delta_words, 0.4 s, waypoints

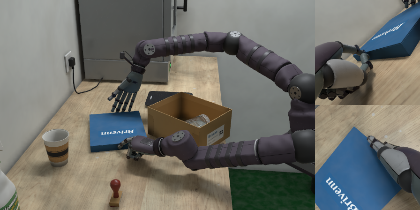R -132 642 1368, -7 56 -82, -47 71 53, 32, tips 61 119 83, 27 159 110, 4 171 116, -18 162 110, -41 137 96. L -89 757 1133, -43 87 24, 76 50 -42, 0, tips 35 -88 105, 28 -117 140, 6 -31 67, -9 -29 61, -21 -30 56. Camera 1624, 0 43 91, 100 0 0

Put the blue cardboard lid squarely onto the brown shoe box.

R right 2 near 6 tipaway 0 close 1t501500500i500500500m500499501r500500500l500500500 L away 4 tipaway 0i501499500m500500500r500500500l500500500
